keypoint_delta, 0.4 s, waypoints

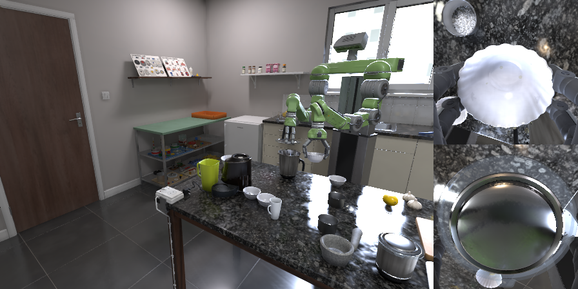R 452 378 1408, -10 99 -10, 15 11 98, 126, tips 18 -77 145, 18 80 143, -18 80 143, -18 -78 144. L 528 397 1155, -3 99 -13, -96 1 29, 75, tips 18 48 147, 18 -44 147, -18 -44 147, -18 44 147. Base. Camera 628, 0 27 96, 100 1 0

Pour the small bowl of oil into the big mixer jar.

R502547472527515522513488516t499535506i501462509m501457509r501531508 L562537395518502504493502527t500489500i501519498m501519498r501482499 B500500500
